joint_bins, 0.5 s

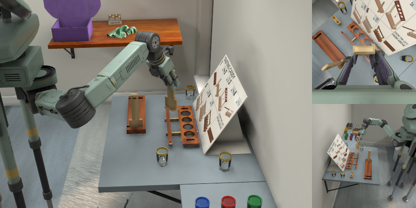R joints 62 106 -66 110 -70 76 8, 724 64 267, 34 37 -86, 73 -68 0, 31. Torso joints 617. Base. Camera 657 -1289 942, 0 87 -49, 100 -2 -2

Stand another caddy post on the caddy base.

108 125 135 164 139 120 128 47 128 128 128 128
